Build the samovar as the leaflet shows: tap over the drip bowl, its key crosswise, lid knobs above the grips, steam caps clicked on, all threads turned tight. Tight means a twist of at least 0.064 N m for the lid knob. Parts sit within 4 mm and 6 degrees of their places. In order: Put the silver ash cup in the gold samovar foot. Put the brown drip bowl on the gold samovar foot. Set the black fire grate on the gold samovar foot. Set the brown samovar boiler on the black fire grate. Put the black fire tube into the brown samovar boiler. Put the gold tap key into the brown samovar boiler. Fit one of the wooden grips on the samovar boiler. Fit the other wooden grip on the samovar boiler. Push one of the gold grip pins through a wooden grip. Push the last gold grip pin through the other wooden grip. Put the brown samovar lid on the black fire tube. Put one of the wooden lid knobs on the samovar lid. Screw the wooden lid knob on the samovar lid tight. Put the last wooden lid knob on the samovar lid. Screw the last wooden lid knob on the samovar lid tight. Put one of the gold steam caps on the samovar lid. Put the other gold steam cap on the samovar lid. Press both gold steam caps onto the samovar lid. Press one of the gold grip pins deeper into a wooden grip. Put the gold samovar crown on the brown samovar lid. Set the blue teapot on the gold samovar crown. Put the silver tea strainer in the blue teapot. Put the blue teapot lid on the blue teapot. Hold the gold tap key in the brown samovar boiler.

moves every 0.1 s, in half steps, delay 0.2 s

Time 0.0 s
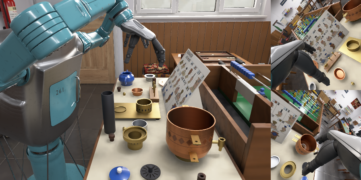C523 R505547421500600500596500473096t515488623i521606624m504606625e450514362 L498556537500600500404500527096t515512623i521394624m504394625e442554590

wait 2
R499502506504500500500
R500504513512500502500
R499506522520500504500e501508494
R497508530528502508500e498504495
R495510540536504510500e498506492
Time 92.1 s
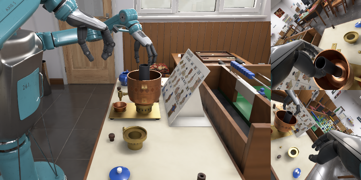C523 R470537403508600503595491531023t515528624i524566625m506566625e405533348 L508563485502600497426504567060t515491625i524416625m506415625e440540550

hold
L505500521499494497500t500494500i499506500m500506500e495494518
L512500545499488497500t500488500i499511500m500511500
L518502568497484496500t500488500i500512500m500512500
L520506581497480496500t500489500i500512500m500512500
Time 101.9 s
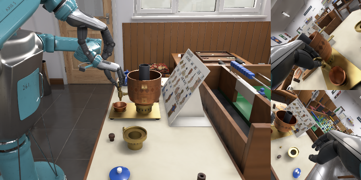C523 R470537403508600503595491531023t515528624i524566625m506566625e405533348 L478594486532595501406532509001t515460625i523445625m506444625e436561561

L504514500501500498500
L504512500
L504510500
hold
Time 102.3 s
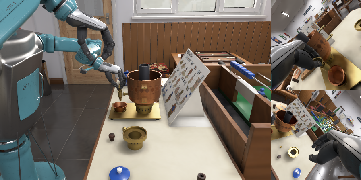C523 R470537403508600503595491531023t515528624i524566625m506566625e405533348 L478596485532595502406532509001t515461625i523445625m506444626e436563561

L504504502
Lt503482493i499508497m499509495
hold
R503502499t500496500i500504500m500503500 Lt502487495i499506498m500507496
R514516491500504500500t500494500i500506500m500506500 L502502501t501495499i499502499m500502499
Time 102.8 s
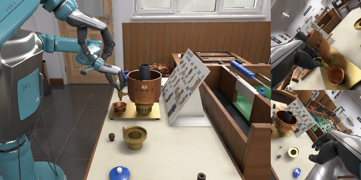C523 R470537403508600503595491531023t515528624i524566625m506566625e405533348 L478597485532595502406532509001t515461625i524445626m506444626e436563561

R527530483500508500500i500506500 L500502500t500501500i499499500m500499500
R539544473500510500500 L498502499t500501500i499499500m500499500
R548554469500512500500 L496498500t500502500i500498500m500498500
R555564466500514500500 L490478502t500502500i500498500m500498500e502482501
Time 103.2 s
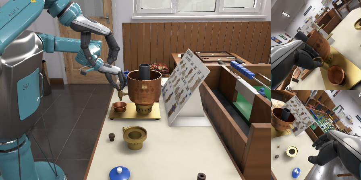C523 R475543400508600503596492527035t515522624i524572625m506572625e405536347 L478597485532595502406532509005t515462625i523443626m506442626e436564561

R558568463500516500500 L486454501t500507500i500495500m500495500e504468500
R557568460500516500500 L480432503499498506500t500506500e507460499
R559568461500516500500 L478420511499498511500t500504499i500497499m500497499e504456500
R559568461498516499500 L487422536498496512500i500500499m500501499e491456525
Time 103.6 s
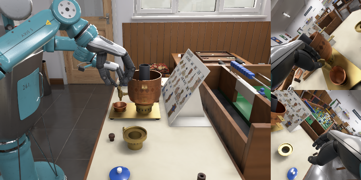C523 R486557392507600502598492516035t515522624i524573625m506572625e407541347 L475589486531595502405531509014t515467625i523438626m506437626e436558561

R559568461498516499500 L501430562499496515500e476460549
R558568463500516500500 L505430573498496517500m500502500e471462555
R561568462500516500500 L504426570498496517500t500499500e470462552
R559570461500518500500 L500426564497496514500e472462540
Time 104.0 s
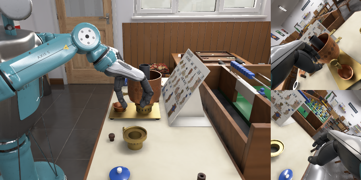C523 R499571383507600501600493505035t515522624i524573625m506572625e410546349 L473573497521598501402521506015t515468624i523438625m506438625e433549569

R559568461498518499500 L500428559497496514500
R559568461498516499500 L498438551498496512500
R561568462501516498500 L497452539499498511500
R557566465501516498500 L499472520
